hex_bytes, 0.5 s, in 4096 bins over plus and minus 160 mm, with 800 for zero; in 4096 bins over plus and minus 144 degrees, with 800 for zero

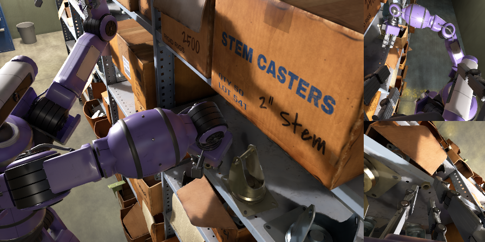R 76 616 635, 11 88 46, -83 -17 53, 28. L -292 264 824, 31 61 -73, -73 -34 -59, 128. Camera 643, 0 60 80, 100 0 0

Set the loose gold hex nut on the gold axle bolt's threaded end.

7FD8027F6800800800E46800800800800800800000
